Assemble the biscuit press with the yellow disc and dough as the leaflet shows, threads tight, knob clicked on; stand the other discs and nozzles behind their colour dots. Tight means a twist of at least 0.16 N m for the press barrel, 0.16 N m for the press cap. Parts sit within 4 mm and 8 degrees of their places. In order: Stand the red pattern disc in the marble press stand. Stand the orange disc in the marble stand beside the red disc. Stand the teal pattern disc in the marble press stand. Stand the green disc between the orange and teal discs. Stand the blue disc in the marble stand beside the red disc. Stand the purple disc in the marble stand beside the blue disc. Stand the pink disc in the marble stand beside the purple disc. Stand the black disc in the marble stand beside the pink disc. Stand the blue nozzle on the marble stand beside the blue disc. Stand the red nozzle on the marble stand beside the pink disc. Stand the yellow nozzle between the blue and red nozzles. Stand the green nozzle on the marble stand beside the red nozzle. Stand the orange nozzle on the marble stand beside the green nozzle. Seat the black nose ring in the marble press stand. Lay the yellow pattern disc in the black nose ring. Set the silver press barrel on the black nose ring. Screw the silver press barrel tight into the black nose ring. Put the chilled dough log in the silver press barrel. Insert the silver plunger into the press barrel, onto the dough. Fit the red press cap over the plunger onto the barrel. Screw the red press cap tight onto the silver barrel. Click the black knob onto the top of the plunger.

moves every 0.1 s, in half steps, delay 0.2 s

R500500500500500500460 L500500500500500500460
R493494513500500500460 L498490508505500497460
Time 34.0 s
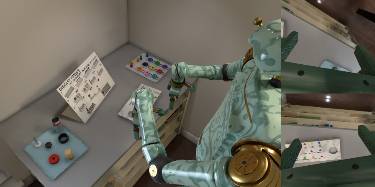C546 R550728450500600500463500407110e618690468 L504724402500600499463499407110e521685333

R483486533500500500460 L493476523513502494460
R470476559500498500483 L488460540524502490460
R458468580e465478524 L485448556533502486465
R450462592500498500500e457476522 L483438566538504483500
R449460596e454464530 L480430572542504482500
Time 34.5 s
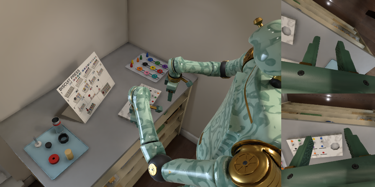C546 R545724459500600500464500407060e615688471 L503719408505599512462513408026e521683334

R448460598500498500500e453456532 L480426572545504480500
R448458600e447460522 L480422573545504480500
R448458600502498500500e441468511 L480424572545504480500
R448460600e434468504 L480422572544504482500
R449462596502498500500e429466498 L481426568542504482500
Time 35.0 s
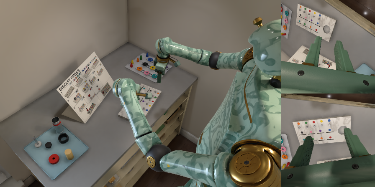C546 R531714485500600499465499406060e602679478 L498700427523585546465552422026e519678341

R452462592e425458496 L482430562540504483500
R461468576502498500500e434458495 L485444548533502486500
R471476555e450464494 L489458535524500490500
R483486533 L496474522513500494500
hold
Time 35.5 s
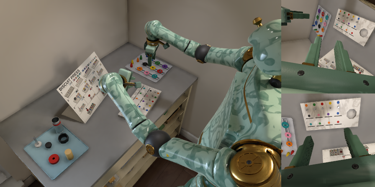C546 R519705508501600498466499406060e583668478 L493683442537561570473579446026e518668349

R500498502
hold
hold
hold
hold
B502499499
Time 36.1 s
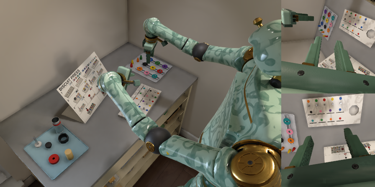C546 R518704511501600500466500406060e579665477 L492681444537558573474582449026e518666351

B504497497
R500500500500498500500 B506494494
B509492492
B512490490
R500500502 L500500502 B514487489
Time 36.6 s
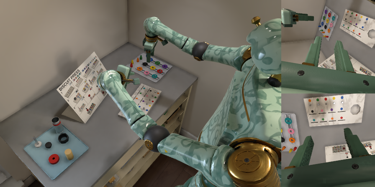C546 R518704513500600500466500406060e580665479 L492681446538558572473582449026e517666353

B517485487
B519484485
B521482483
B522480481
B523480480
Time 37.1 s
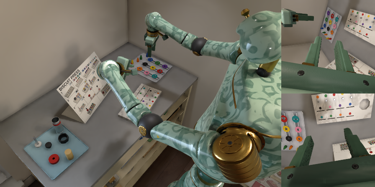C546 R520704526500600500462500407060e580665489 L491681461541558571471582450026e512666366

B524479480
B526477479
B526477479
B526477479
B527476478
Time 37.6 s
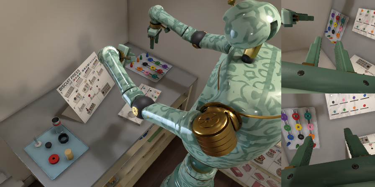C546 R526704548500600500455500411060e583665505 L492681486547558567467582453026e506666388

B527477478
B525478479
B524478480
B524478480
B522481482
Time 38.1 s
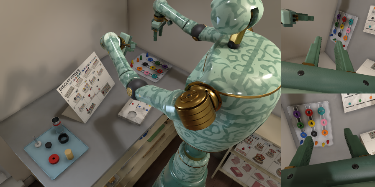C546 R533704570501600500448500415060e586665523 L494681511552558563464582455026e500666412

B521482483
B519483484
B517485486
B515487488
B513489490
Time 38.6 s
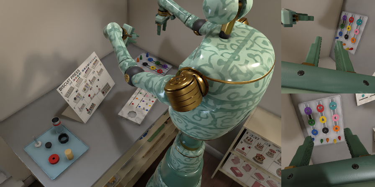C546 R540704586501600500443500418060e591665537 L498681529555558560461582457026e497666432

B510492492
B507494494
B505496496
hold
hold
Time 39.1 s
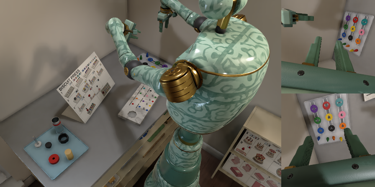C546 R544704595500600500440500420060e593665545 L500681540557558558460582459026e496666443

hold
hold
R500502500 L500502498
R500510500e504508503 L500510500e498510500
R500518498e506516503 L500518500e496518499
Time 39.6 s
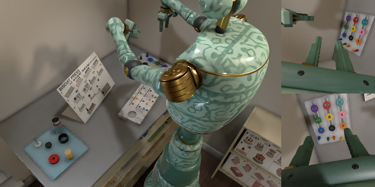C546 R544704596500600500440500420060e593665545 L500681540558558558460582459026e496666444

R502524498e506524503 L500526498e496526499
R500530500e504530503 L500530498e496532499
R500538500e504536503 L500538498e496540499
R500544500e504540503 L500544500e498544500
R502550500e504542503 L500550500e498546500
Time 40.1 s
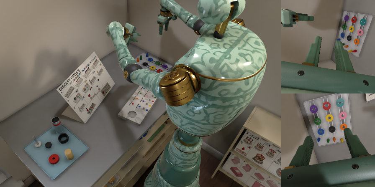C546 R544710596500600500440500420060e594670546 L500687540558558558459582459026e495672443

R502550498e504544501 L502552500e498546498
R500544498e504540503 L500544498e498544500
R500538498e504538503 L500538498e498542500
R500540500e502540502 L500540498e496542499
R500538500e502540502 L500538498e496542499
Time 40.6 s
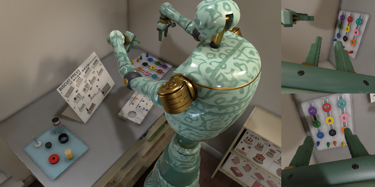C546 R544722596501600500440500420060e595681546 L500699540558558558459582459026e495683443

R500540500e504540503 L500540498e498544500
R500538498e503538505 L500538500e498542502
R500538498e503540505 L502538500e496542501
R500540500e503542505 L502540498e496544499
R500540500e503542505 L500540498e496546499
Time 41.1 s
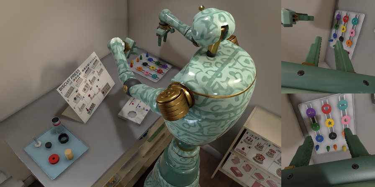C546 R544734596501600500440500420060e596691547 L500711540558558558460582459026e494695443

R500542498e503542505 L500544500e496546499
R500544498e503544505 L500544500e496546501
R502540500e503542505 L500540498e496546501
R502538500e503540505 L500538498e494546499
R500540498e503540505 L500540498e494544499
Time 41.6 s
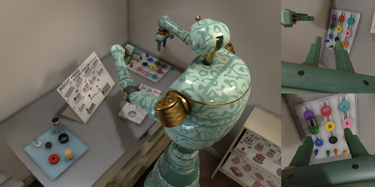C546 R544746596501600500440500420060e597703548 L500722540558558558460582459026e493707443

R500540498e503538505 L500540500e494542501
R500538500e503538505 L500540500e496544501
R500540500e505540507 L500540498e494546501
R500538500e505540507 L500538498e494546501
R500540498e505540507 L500540498e494546501
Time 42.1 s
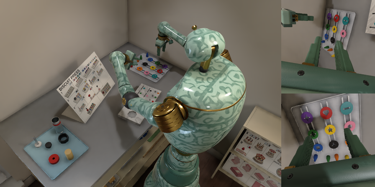C546 R544756596501600500440500420060e598713549 L500733540558558558459582459026e492719442

R502540498e505540507 L502540500e494546501
R502540498e505540507 L502538500e492546500
R500540500e505538507 L500538500e492546500
R500540500e504538509 L500542498e492548500
R500540500e504538509 L500542498e490548500
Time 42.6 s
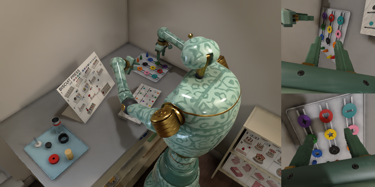C546 R544767596501600500440500420060e599724551 L500744540558558558459582459026e490731442

R500540498e506538509 L500540498e490546500
R500538498e506538509 L500538498e490546500
R500536500e506536509 L500536498e490544500
R500536500e506536509 L500538498e490544500
R500538500e506534509 L500538500e488544500
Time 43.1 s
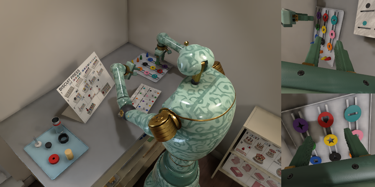C546 R544778596501600500440500420060e601734553 L500755540558558558460582459026e488744442

R500538500e508534510 L500538500e486544499
R500536498e508532512 L502536498e486544499
R502534498e510530512 L502534498e484544499
R500528498e510528512 L500528498e482540501
R500520500e508522512 L500522498e482532501
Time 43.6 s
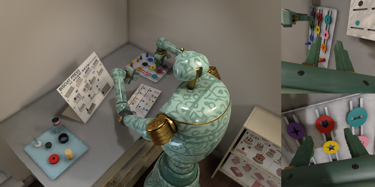C546 R544787596501600500440500420060e603743556 L500764540557558558459582459026e484756442

R500512500e506510509 L500512498e486518499
Re505500505 L502504498e490504498
R502500498
hold
hold
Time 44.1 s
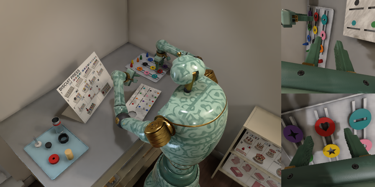C546 R544792596501600500440500420060e605747558 L500769540557558558459582459026e480762441

hold
R506522501
R512544502502502500500
R510554502
R506546501
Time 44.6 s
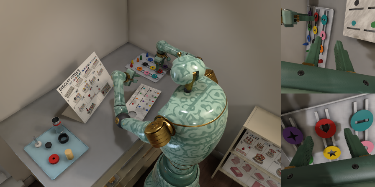C546 R545793596501600500440500420060e605747558 L500769540557558558460582459026e480762441

R502526498
hold
R502500500
hold
R500500498500500502481
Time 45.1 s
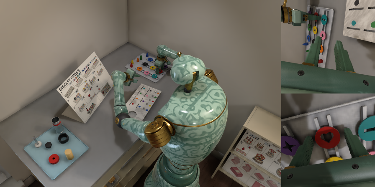C546 R546803596500600500440500420060e606751556 L500769540557558558460582459026e480762441

hold
R500498500500500500500
R500498500
R500496498
R499474496500498502500
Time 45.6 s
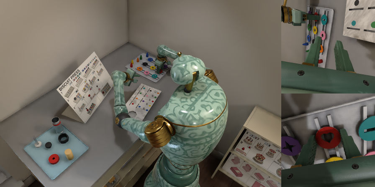C546 R546803597500600500440500420045e606751556 L500769540557558558460582459026e480762441

R492450488499490504500
R470446464499468514500 L500498498
R447456439499446526500
R436466422496434532500
R433470416496430534500
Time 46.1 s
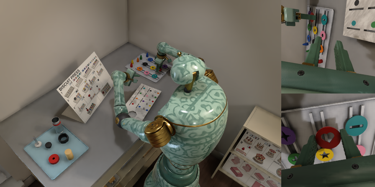C546 R542794591493600500453496412045e608749557 L500769540558558558460582459026e480762441

R431472413496428534500
R433472414497430534500e482532486
R433470414497430534500e472536484
R435472414497430534500
R439472415496432534500
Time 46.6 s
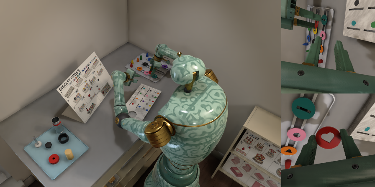C546 R524786570468593484517489402045e608754555 L500769540558558558460582459026e480762441

R444472420496436532500
R455476436497450526500
R468484455499464518500
R484492477500482508500
R496496491500494502500
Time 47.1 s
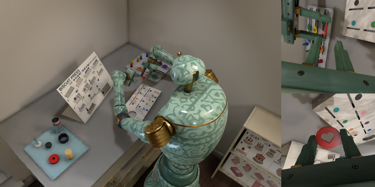C546 R510779550459583462567499426045e598760552 L500769540557558558460582459026e480762441

hold
hold
L512510511
L522520523
R502500500 L531526528498498498500
